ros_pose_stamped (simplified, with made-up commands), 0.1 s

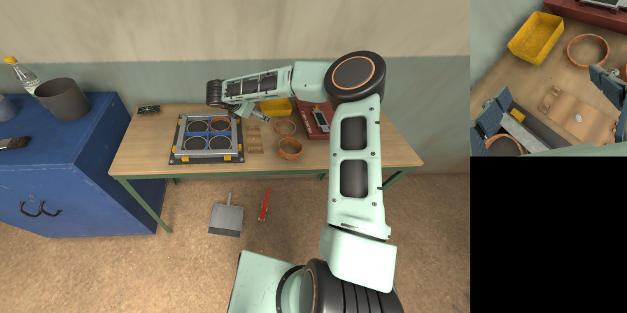R 638 235 930, 65 -35 -67, -47 -88 0, 122. Base. Camera -8 154 1454, 59 16 -79, 26 -97 0
pose: {position: {x: 0.6376, y: 0.2355, z: 0.9302}, orientation: {x: 0.888, y: -0.222, z: 0.391, w: 0.098}}
gripper: {position: 0.1217}
base: {forward: 0.0000, left: 0.0000, turn_left: 0.000}

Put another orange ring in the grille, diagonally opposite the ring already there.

pose: {position: {x: 0.6478, y: 0.1854, z: 0.9292}, orientation: {x: 0.893, y: -0.226, z: 0.376, w: 0.098}}
gripper: {position: 0.1247}
base: {forward: 0.0002, left: 0.0000, turn_left: 0.000}
